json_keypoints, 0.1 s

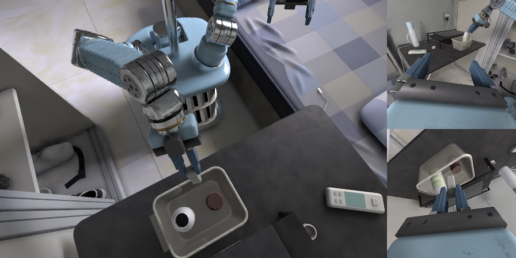R 636 -142 179, 62 8 -78, 14 97 21, 22. L 326 273 192, 81 -58 -7, -58 -80 -17, 94. Camera 718 -156 654, -33 11 -94, 34 94 -2
{"right": {"points": [560.8, -152.2, 272.7, 632.8, -162.4, 175.0, 638.5, -122.1, 183.8]}, "left": {"points": [228.3, 342.4, 199.9, 293.0, 227.8, 181.9, 359.0, 318.7, 201.3]}}

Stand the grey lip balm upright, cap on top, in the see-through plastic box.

{"right": {"points": [580.9, -168.0, 261.4, 651.5, -177.0, 162.9, 646.9, -137.9, 163.8]}, "left": {"points": [228.4, 342.4, 199.9, 293.2, 227.8, 181.9, 359.1, 318.7, 201.3]}}
